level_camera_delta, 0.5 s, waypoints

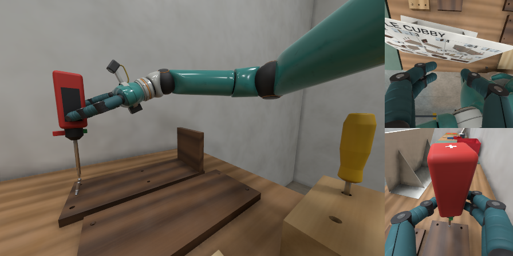R -244 10 268, -68 41 -60, -67 -4 74, 35, tips 0 -24 143, 12 28 147, -12 28 147. L -343 -123 -120, 2 100 1, 83 -2 56, 43, tips 0 30 145, 12 -30 147, -12 -30 147. Base. Camera 201, 0 14 99, 100 0 0

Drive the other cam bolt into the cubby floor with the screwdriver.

R492498492506500493485t500535483i500468488m500469488 L500500499500500500501t500501500i500500500m500500500 B500500500
